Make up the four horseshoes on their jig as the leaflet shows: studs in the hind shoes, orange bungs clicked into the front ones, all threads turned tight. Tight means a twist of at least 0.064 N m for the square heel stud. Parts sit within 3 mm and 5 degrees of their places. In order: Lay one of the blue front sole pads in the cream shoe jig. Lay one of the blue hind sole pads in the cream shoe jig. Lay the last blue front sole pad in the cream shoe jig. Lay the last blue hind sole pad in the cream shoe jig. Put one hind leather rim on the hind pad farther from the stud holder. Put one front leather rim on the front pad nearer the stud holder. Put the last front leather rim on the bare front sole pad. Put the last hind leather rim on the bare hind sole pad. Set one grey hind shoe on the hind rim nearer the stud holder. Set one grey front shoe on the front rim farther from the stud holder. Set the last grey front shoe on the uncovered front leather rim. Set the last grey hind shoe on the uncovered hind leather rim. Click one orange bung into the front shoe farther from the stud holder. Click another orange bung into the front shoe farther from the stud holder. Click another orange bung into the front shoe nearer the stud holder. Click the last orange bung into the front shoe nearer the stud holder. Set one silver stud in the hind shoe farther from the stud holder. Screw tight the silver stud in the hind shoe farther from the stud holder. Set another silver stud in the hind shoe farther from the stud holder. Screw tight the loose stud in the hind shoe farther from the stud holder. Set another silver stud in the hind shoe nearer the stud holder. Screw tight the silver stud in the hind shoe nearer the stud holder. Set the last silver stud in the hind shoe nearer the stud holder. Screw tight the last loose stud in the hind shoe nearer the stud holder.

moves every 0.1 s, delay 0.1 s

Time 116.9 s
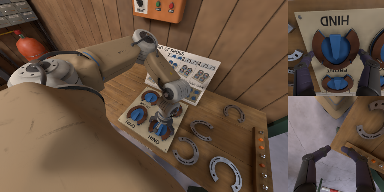C550 R609622221500600500511500599027t500478646i500521646e622529176 L525638310501600503416499554123t500570647i500431647e499542346 E549551

hold
Li500498499
hold
Li500501500
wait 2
L499488499
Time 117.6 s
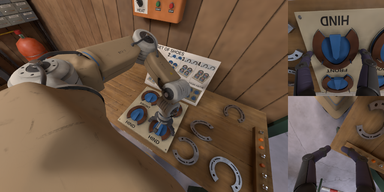C550 R609622221500600500511500599027t500478646i500521646e622529176 L526638310501600503416499554126t500574647i500427647e499542346 E549551

L498476501500499500500
L492467511500496500500e489469509
Re500499501 L484466522499491500500e477461515
L475477535499486500500e459473522
